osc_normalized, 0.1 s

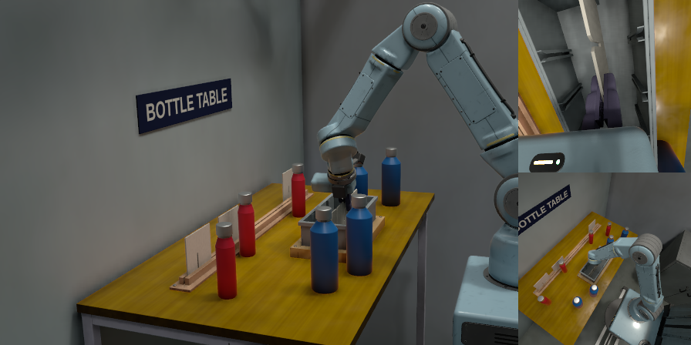R 480 -137 86, 0 -43 -90, -100 0 0, 2. Base. Camera 79 1335 515, 39 -90 -22, -92 -39 -4

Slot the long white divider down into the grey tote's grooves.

[0.000, 0.002, 0.009, 0.000, 0.000, 0.000, 1.00, 0.000, 0.000, 0.000]
